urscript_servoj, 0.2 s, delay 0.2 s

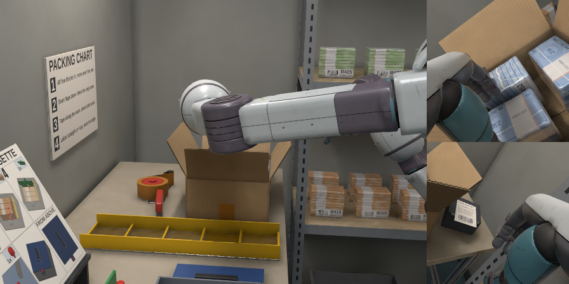R joints 7 21 41 139 21 -93 9, 439 -552 206, 20 -13 -97, 85 -47 24, 40, tips 21 28 153, 30 88 155, 6 88 154. L joints 91 5 -86 69 87 -50 -15, 736 -289 164, 1 -4 -100, -26 97 -4, 92, tips 22 1 154, 30 -110 156, 6 -112 157. Torso joints 541. Base. Camera 107 1297 660, 36 -90 -25, -93 -37 1
servoj([0.1138, 0.3605, 0.7116, 2.4204, 0.3690, -1.6162, 0.1613]) # right
rq_move(169) # right
set_thumb([0.021, 0.028, 0.153]) # right
set_index([0.030, 0.088, 0.155]) # right
set_middle([0.006, 0.088, 0.154]) # right
servoj([1.5840, 0.0837, -1.4982, 1.2005, 1.5103, -0.8745, -0.2578]) # left
rq_move(58) # left
set_thumb([0.022, 0.001, 0.154]) # left
set_index([0.030, -0.110, 0.156]) # left
set_middle([0.006, -0.112, 0.157]) # left
set_torso([0.541])
set_base([0.000, 0.000, 0.0000])

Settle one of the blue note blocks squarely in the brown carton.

servoj([0.1124, 0.3597, 0.7080, 2.4153, 0.3662, -1.6137, 0.1599]) # right
servoj([1.6700, 0.0583, -1.5943, 1.2703, 1.2731, -0.8877, 0.3137]) # left
rq_move(0) # left
set_thumb([0.022, 0.013, 0.152]) # left
set_index([0.030, -0.127, 0.154]) # left
set_middle([0.006, -0.129, 0.155]) # left
set_base([0.000, 0.000, -0.0002])
